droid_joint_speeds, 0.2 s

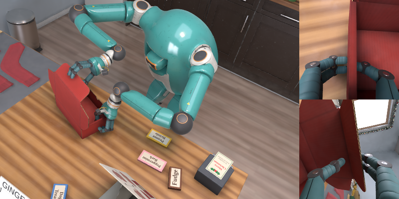R joints 112 48 -83 126 11 -99 109, 588 -37 238, 98 2 -20, 20 -14 97, 27, tips 0 -18 143, 12 24 145, -12 27 146. L joints 86 52 -63 112 -130 83 -13, 549 101 14, 44 -5 -90, -3 -100 4, 5, tips 0 12 127, 12 -10 129, -12 -10 129. Torso joints 392. Base. Camera 1001 817 1128, -50 -48 -72, -77 63 12

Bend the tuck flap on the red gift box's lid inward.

[-0.01, 0.01, 0.00, 0.01, -0.01, -0.01, 0.00, 0.72, 0.000, -0.045, 0.013, 0.000, 0.026, 0.008, 0.000, 0.010, 0.009, 0.00, 0.00, 0.00, 0.00, 0.00, 0.00, 0.00, 1.00, 0.000, 0.000, 0.000, 0.000, 0.000, 0.000, 0.000, 0.000, 0.000, 0.000, 0.000, 0.000, 0.00]
